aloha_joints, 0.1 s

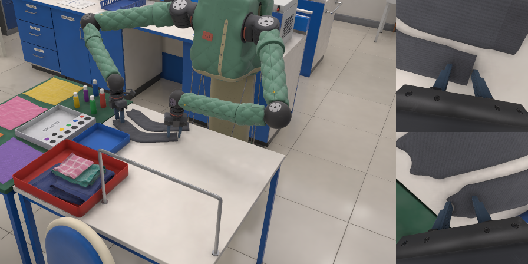R joints 60 71 -87 126 67 -70 80, 554 -340 17, 3 8 -100, 37 92 9, 44. L joints 70 32 -100 123 61 -79 130, 531 -18 18, 5 -7 -100, -57 81 -9, 44. Torso joints 728. Base. Camera 2056 918 1242, -74 -39 -56, -49 87 4
[1.222, 0.551, -1.743, 2.146, 1.062, -1.374, 2.273, 0.40, 1.042, 1.235, -1.522, 2.192, 1.168, -1.225, 1.388, 0.40, 0.728, 0.000, 0.000, 0.000]

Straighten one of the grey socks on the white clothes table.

[1.219, 0.552, -1.744, 2.145, 1.060, -1.372, 2.271, 0.40, 1.040, 1.233, -1.523, 2.190, 1.165, -1.223, 1.389, 0.40, 0.728, 0.000, 0.000, 0.000]
